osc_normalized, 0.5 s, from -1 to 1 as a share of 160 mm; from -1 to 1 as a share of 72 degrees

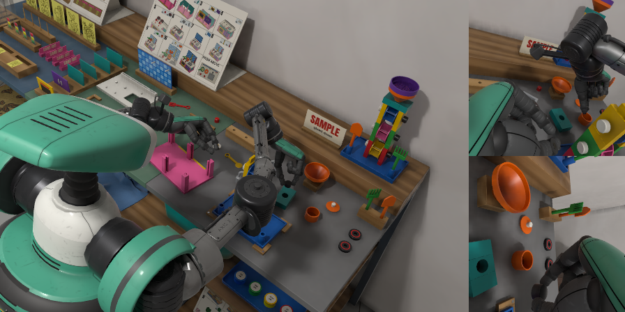R 641 -167 118, -37 -35 -86, 70 -71 -1, 6, tips 15 31 124, 16 62 126, 7 44 69, -10 41 61, -21 40 55. L 519 27 200, 2 -86 -51, -100 -1 -1, 0, tips 15 -37 124, 16 -56 125, 6 -44 74, -10 -40 66, -21 -39 59. Base. Camera -261 -575 1079, 61 41 -67, 63 -77 10

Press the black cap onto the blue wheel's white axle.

[0.000, 0.000, 0.000, 0.000, 0.000, 0.000, 1.00, 0.000, 0.000, 0.000, 0.000, 0.000, 0.000, 0.000, 0.000, 0.000, 0.000, 0.000, 0.000, 0.000, 0.000, 0.000, 0.000, 0.000, 0.000, 0.000, 0.000, 0.000, 1.00, 0.000, 0.000, 0.000, 0.000, 0.000, 0.000, 0.000, 0.000, 0.000, 0.000, 0.000, 0.000, 0.000, 0.000, 0.000, -0.028, -0.412, -0.001]
